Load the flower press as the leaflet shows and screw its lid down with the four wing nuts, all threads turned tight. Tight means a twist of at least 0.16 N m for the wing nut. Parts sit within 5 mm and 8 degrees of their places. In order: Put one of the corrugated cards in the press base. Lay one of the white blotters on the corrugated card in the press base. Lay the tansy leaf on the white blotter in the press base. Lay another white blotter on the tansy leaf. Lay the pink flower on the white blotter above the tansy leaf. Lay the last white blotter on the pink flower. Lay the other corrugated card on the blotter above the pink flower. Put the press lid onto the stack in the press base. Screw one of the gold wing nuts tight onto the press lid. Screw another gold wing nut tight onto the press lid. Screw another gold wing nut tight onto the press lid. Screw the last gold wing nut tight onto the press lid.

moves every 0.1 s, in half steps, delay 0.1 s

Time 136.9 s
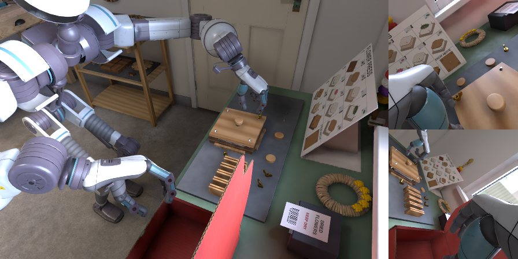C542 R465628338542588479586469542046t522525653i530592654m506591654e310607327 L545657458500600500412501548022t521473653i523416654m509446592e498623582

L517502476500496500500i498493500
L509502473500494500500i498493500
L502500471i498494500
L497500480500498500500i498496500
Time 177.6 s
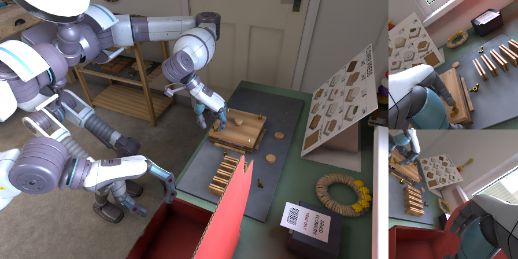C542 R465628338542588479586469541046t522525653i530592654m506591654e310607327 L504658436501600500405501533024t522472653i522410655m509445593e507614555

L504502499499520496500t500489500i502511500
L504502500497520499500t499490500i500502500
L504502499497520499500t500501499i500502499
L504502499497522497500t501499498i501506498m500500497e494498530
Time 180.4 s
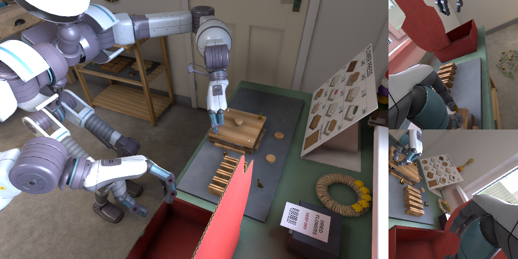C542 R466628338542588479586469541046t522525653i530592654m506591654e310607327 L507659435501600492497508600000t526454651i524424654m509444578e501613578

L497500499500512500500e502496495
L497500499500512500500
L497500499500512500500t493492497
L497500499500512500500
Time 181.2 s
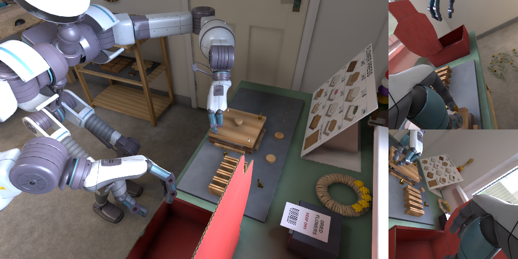C542 R466628338542588479586469542046t522525653i530592654m506591654e310607327 L508659435500600492507508599000t526454651i524424654m509444578e501614576

hold
hold
L498500501500494500500t497492498i502511497
L497498499500484500500t499497499i501505499
L497496499500478500500t500501500i500499500
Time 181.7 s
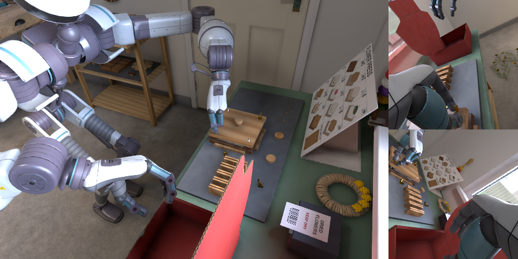C542 R466628338542588479586469541046t522525653i530592654m506591654e310607327 L508659435501600492503508600000t527453651i524425654m509444578e501613577

L497490499500476500500
L499474498500478500500t500501500i500498500
L502460493500478500500t500501500
L516462475500470500500t499505500i500497500m500501502e510474470
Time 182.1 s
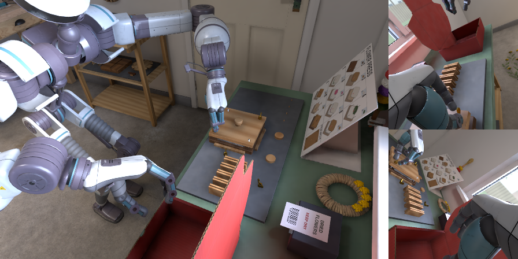C542 R465628338542588479586469541046t522525653i530592654m506591654e310607327 L507655434502600492487508599001t527455652i524423654m509444578e501612578

L527476453500458500500t497509501i499495500m500501507e517476449
L536486437503448501500t496510501
L538490432503444501500t496508501m499500507
L538492432502442499500i500498501m499499505
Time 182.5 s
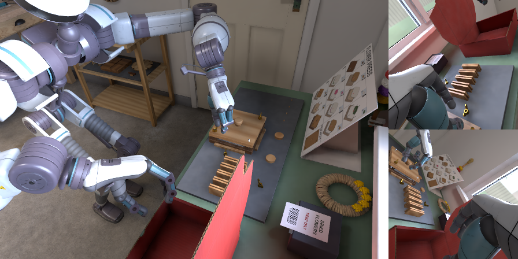C542 R465628338542588479586469541046t522525653i530592654m506591654e310607327 L513650425502600494458507590012t524464652i523418654m509445584e504607569

L539494434502440499500m499498504e518488403
L538496436500440500500m500500503e514486396
L536496437502440499500t499501501m500500503e510486398
L536500437502440499500e504490389
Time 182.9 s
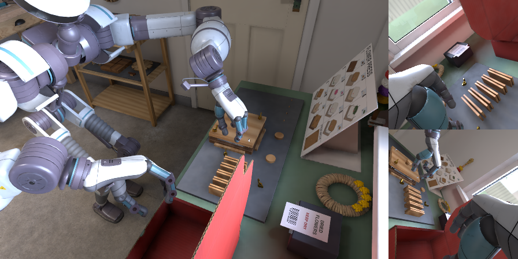C542 R465628338542588479586469541046t522525653i530592654m506591654e311607327 L521649412503600495425505566016t522467653i523416655m508444589e508605550

L535506435502440499500m500500502e500492384
L540512431502440499500m500501502e494496378
L544522425504442499500e487502370
L549536417504446499500e477510363
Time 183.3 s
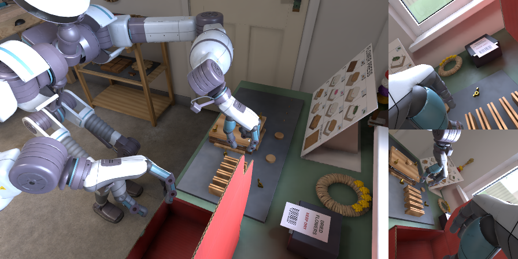C542 R465628338542588479586469541046t522525653i530592654m506591654e311607327 L528650399502600497405503531016t522468654i523417655m508445592e508604527

L549550415502454499500e471520370
L540548431501468497500m500500501e473520397
L526538456501482497500
L512520480
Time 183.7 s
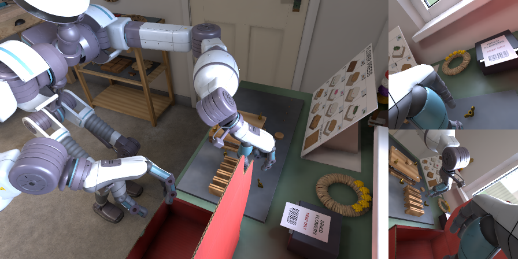C542 R466628337542588479586469541046t522525653i530592654m506591654e311607327 L537659384502600500400502503016t522467654i523417655m508445593e503607502

L505508496499498498500
hold
hold
hold
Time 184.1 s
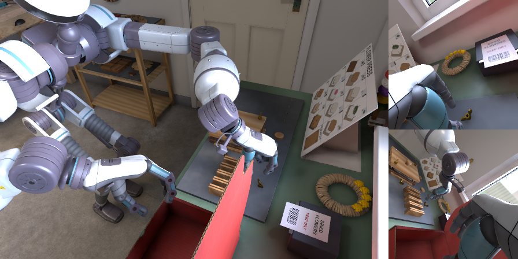C542 R465628338542588479586469542046t522525653i530592654m506591654e311607327 L538660383503600499400503501016t522467654i523417655m508445593e502608499

L510518498500498500500
L518534497
L516548498501498502500
L506544500
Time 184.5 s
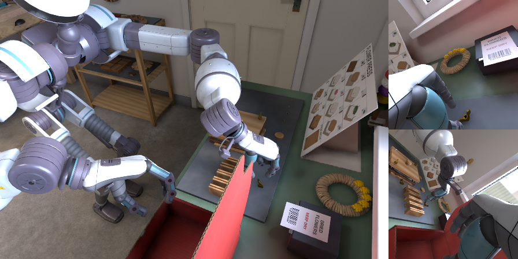C542 R465628338542588479586469541046t522525653i530592654m506591654e310607327 L540665382503600500400503500016t522467654i523417655m508445593e501610498

L500536500e498514501
L500522500e500506500
L500510500e500502500
hold
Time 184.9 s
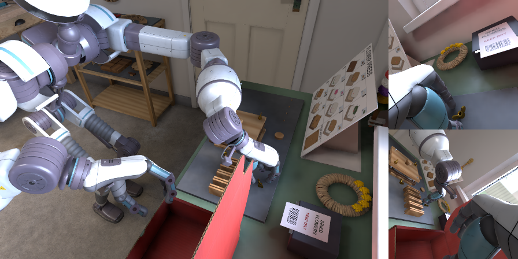C542 R465628338542588479586469541046t522525653i530592654m506591654e310607327 L540671382502600500400502500016t521467654i523417655m508445593e501613498

hold
Lt500501500
hold
Lt500496500i500505500
L500500500t500495500i500506500
Lt500494500i500506500
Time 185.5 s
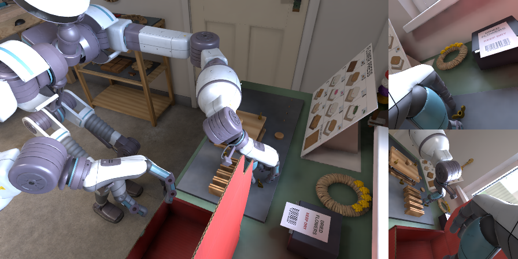C542 R465628338542588479586469541046t522525653i530592654m506591654e311607327 L540671382502600500400502500014t521466654i523419655m508445593e501614498

Lt500494500i501506500
Lt500495500i501506500
Lt500494500i501506500
Lt500494500i501506500
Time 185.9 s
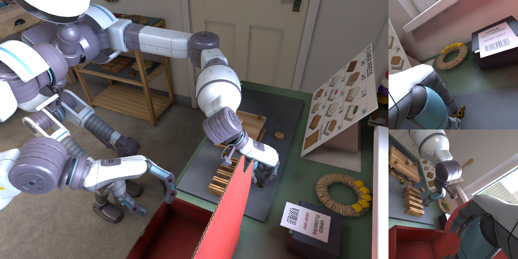C542 R465628338542588479586469541046t522525653i530592654m506591654e311607327 L540671382502600500400502500004t522460654i524426655m508445593e501614498

Lt500493500i501506500
Lt500493499i501506500
Lt500492499i500505499
Lt500495499i500505499
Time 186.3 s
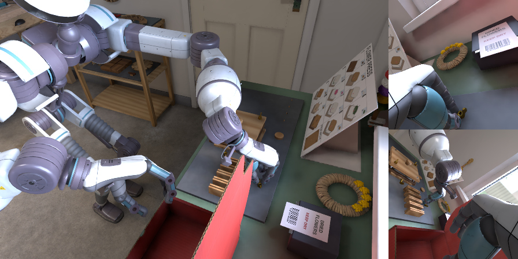C542 R465628338542588479586469541046t522525653i530592654m506591654e311607327 L540671382502600500400502500000t522454654i525432656m508445593e501614498

Lt501490497i502510497m500500497
Lt502485494i503516494m500501496
Lt502483494i503518493
Lt502483494i503518493m500500496
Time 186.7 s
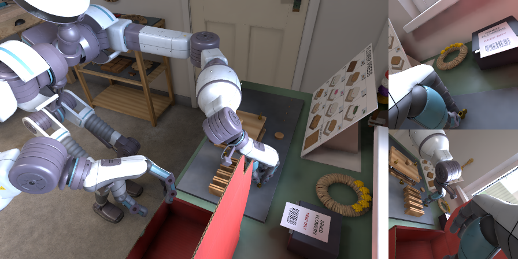C542 R465628338542588479586469541046t522525653i530592654m506591654e311607327 L540671382502600500400502500000t521452653i526434655m508446590e501614498

Lm500500496
L500486500m500500496
L500466500i501517493m500500496
L500436511499502498500
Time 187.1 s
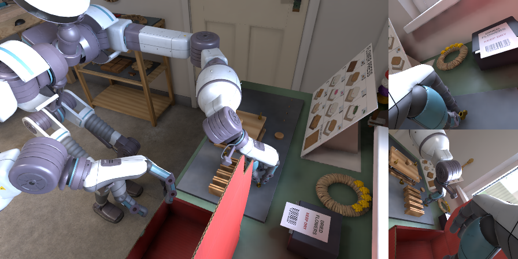C542 R466628338542588479586469541046t522525653i530592654m506591654e310607327 L540670382502600500400502500000t521451653i528435655m508446586e501613498

L500412532499506498500m500500496e515452539
L499418569499514498500e526454584
L495452609500522500500m500500496e533476635
L493490638500528500500e531500664
